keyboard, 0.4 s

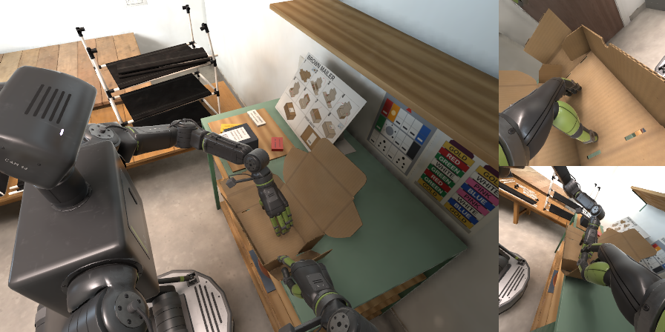R 96 675 232, -17 97 20, -19 -23 95, 0, tips 33 78 95, 29 110 122, 6 40 64, -10 38 59, -22 38 54. L 68 816 498, 11 99 4, -42 1 91, 96, tips 15 8 123, 21 -105 124, 4 -106 125, -13 -107 122, -28 -104 102. Base. Camera 1611, -1 74 68, 100 1 0

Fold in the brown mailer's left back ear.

R> d16 r36 w83 k6 q10 l8 L> x1
